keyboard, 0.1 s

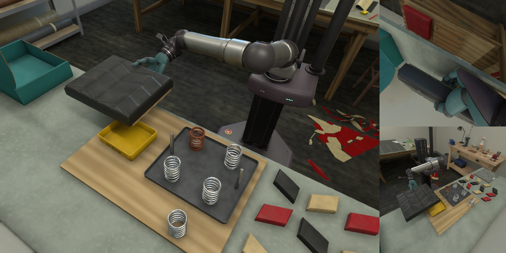R -185 566 802, -71 -26 -66, -19 97 -17, 45, tips 16 20 124, 21 80 125, 5 80 125, -12 80 122, -27 76 109. Base. Camera 689, 3 73 68, 100 -4 0

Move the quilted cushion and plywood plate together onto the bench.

> a15 f8 w17 x15
